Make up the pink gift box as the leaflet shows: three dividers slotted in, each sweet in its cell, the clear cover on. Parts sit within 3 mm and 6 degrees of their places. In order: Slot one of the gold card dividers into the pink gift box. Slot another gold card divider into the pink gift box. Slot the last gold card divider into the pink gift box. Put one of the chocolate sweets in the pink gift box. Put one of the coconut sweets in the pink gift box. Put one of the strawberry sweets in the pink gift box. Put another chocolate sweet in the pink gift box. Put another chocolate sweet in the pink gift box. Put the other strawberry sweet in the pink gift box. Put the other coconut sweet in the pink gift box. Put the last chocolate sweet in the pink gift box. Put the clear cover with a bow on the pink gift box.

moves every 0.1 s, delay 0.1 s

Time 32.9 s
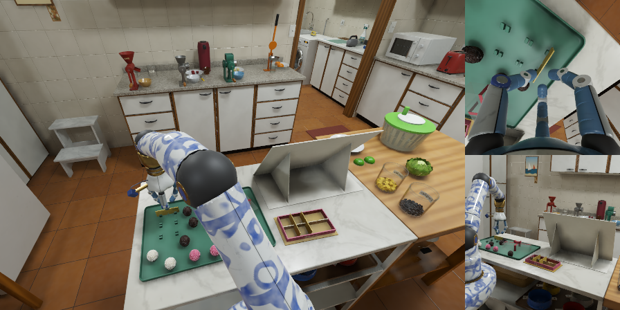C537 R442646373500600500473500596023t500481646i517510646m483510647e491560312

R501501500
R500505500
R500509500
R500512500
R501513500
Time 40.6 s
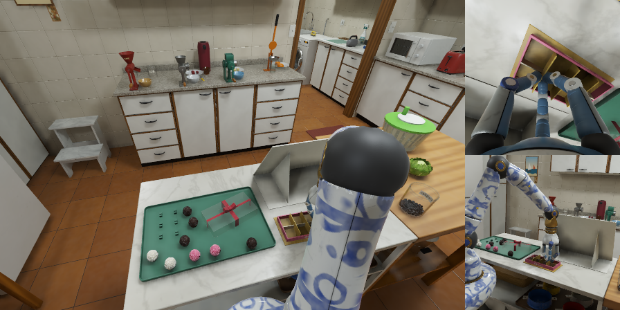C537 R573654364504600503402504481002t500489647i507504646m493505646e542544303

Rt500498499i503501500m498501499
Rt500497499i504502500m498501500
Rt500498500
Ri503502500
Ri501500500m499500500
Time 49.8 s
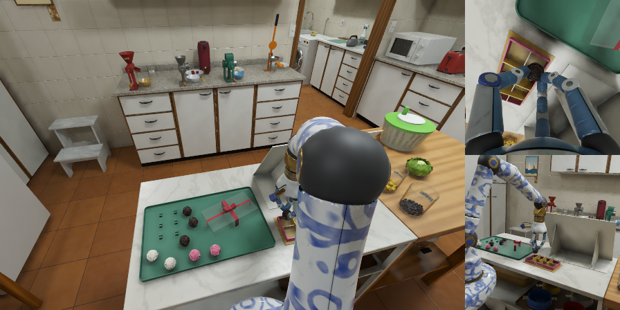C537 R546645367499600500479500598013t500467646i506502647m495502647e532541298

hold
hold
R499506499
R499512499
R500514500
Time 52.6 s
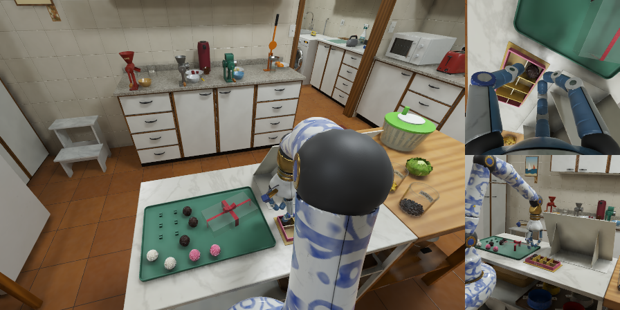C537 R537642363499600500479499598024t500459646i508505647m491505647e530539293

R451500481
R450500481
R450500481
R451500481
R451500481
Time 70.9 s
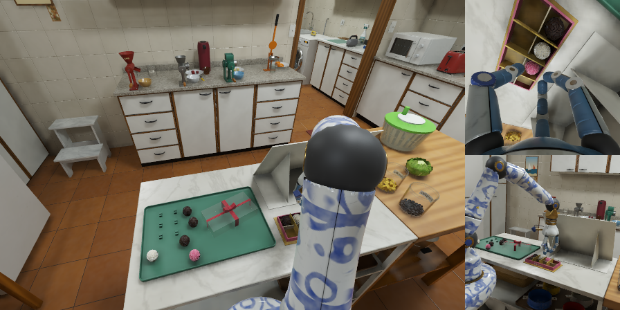C537 R562644370499600501479499598025t500458646i508505646m491505647e536543303

R450499489
R449500489
R449500489
R448500489
R449499489
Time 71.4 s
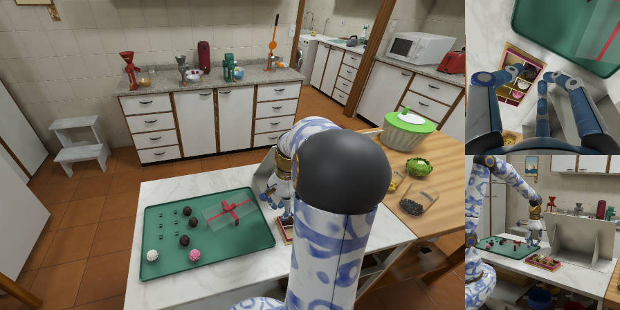C537 R536642364500600501479499598025t500458646i508505646m491505647e529539293

R449499490
R449500490
R450500489
R450500489
R449500489
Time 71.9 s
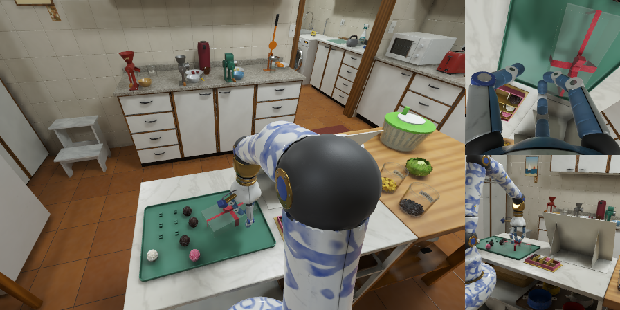C537 R507642358500600500479500598025t500458646i508505647m491505647e524538289

R449500489
R449500489
R449500490
R450501490501500501500
R456506491
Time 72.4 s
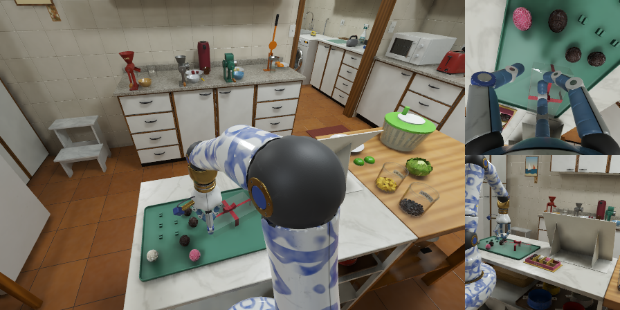C537 R479642352500600500479500598025t500458646i508505647m491505647e516540291

R465511492
R476513495e484506506
R485511497
R493506499
R499502500
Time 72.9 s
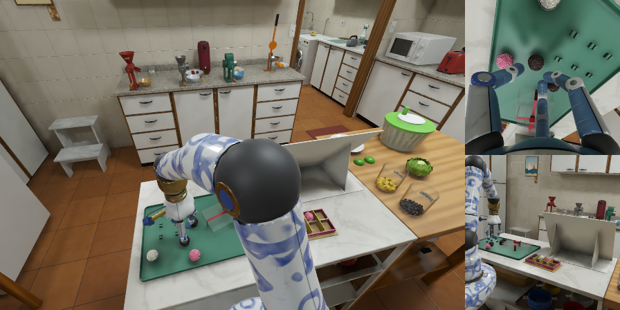C537 R462647348499600501479499598025t500458646i509505647m491505647e508543295

hold
hold
R500507499
R500514499
R500515499
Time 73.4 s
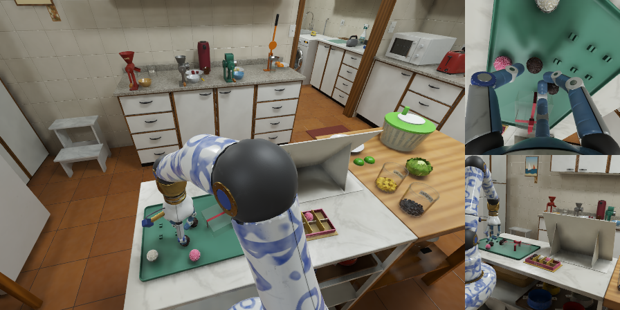C537 R461649348499600501479499598025t500458646i509505647m491505647e507543295

R500512499
R500507500
hold
hold
hold
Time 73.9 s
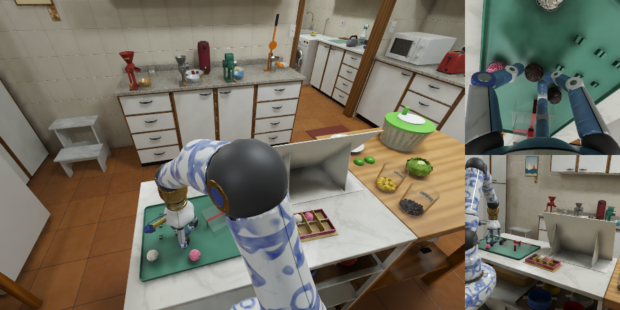C537 R461654347499600501479499598025t500458646i509505647m491505647e505545297

Rt500504500i496497500m505497499
hold
Rt500504500i496497500
Rt500504500
Rt500504500
Rt500502500i494497497m506498497
Rt500508498i487493492m513493492
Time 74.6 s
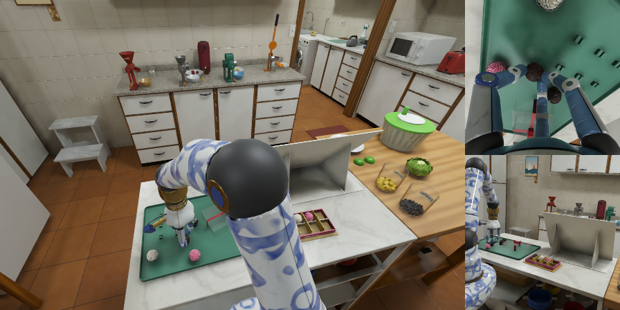C537 R461654347499600501479499598018t500463647i507503648m493503647e506545297

Rt500514496i480489486m520490487
Rt500515495i479489485m520490485
Rt500515495i479489485m521490485
R500499500m521490486
R500496500
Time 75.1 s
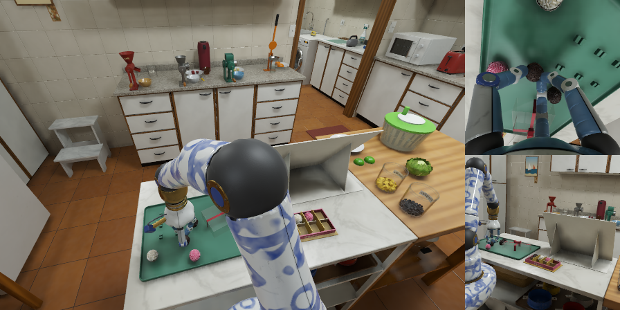C537 R461654347499600501479499598014t500465646i505501647m495501646e506545297

R500491500
R501485499
R502480500
R511475501
R522474501
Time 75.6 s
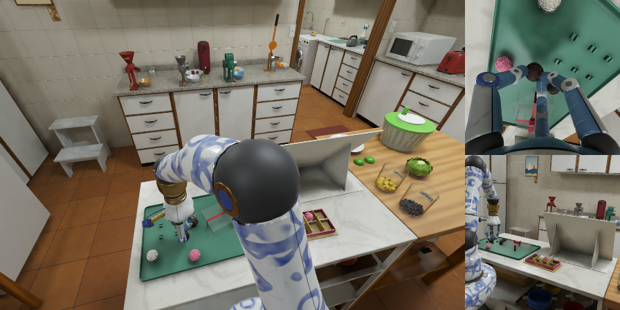C537 R462647347499600501479499598014t500465646i506501647m495501647e508543294

R536482502
R547494502
R551499503
R552500502499500499500
R552500503
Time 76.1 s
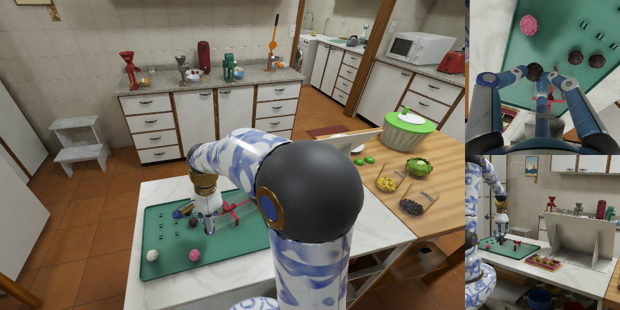C537 R485641349498600501479499598014t500465646i506501647m495501647e519538287

R552500504
R552500505
R552500506
R551500508
R551500510
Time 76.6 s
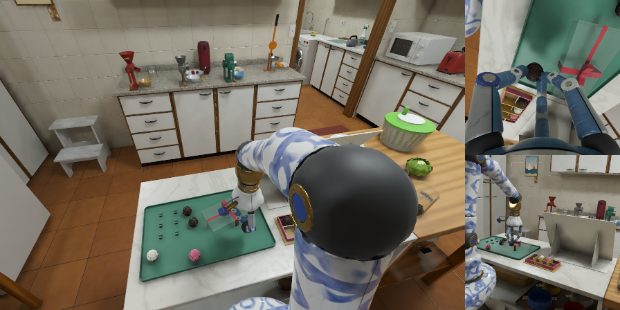C537 R513641352498600501479499598014t500465646i506501647m495501647e526537282

R551500512
R550500513
R549500515
R549500517
R549500519
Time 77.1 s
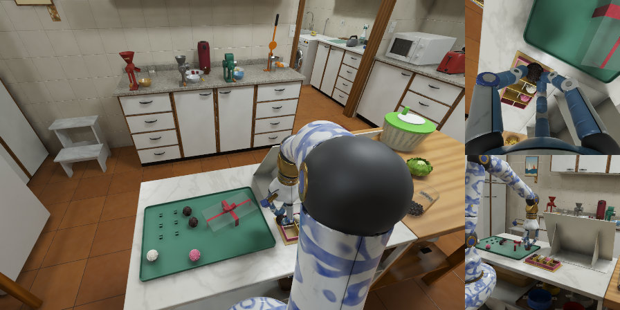C537 R541641359499600500479499598014t500465646i506501647m495501647e530538288

R548500519
R548500519500500500500
R547501519
R542505518
R535509515
